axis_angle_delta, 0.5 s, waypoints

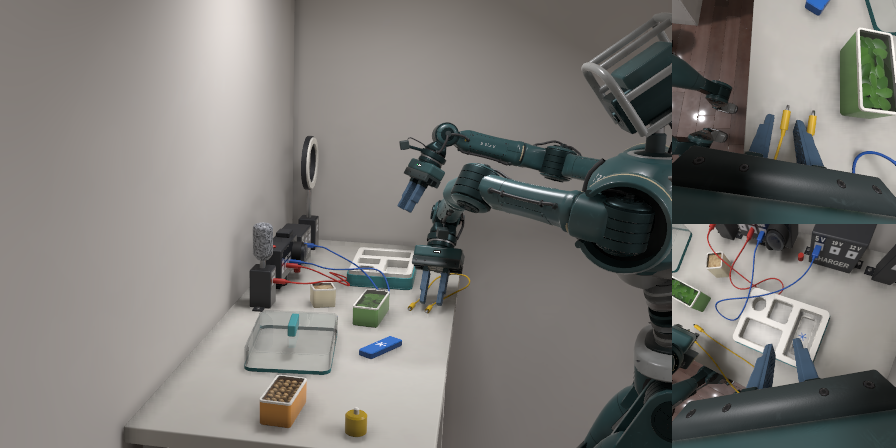R 633 -235 175, 33 39 -86, 76 -65 0, 26. L 469 19 26, -6 57 -82, 100 7 -2, 28. Base. Camera -105 1788 666, 41 -88 -25, -90 -42 2

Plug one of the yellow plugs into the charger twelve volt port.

right position: 0.0 -0.1 0.0
left position: 0.2 0.7 -1.6; rotation: 0.37 0.00 0.93 0.2
base: 0.0 0.0 0.0
